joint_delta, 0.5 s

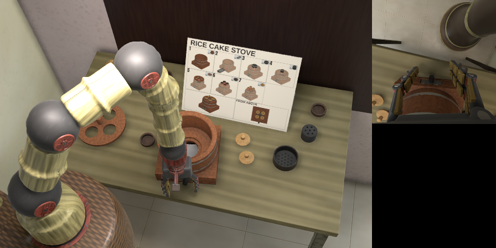R joints 24 31 39 109 -60 2 3, 376 -162 853, -3 -3 -100, -55 84 -1, 84. Torso joints 386. Base. Camera -135 -641 2368, 41 34 -85, 53 -84 -8

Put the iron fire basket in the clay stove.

R527717152571580584191527 B500500500
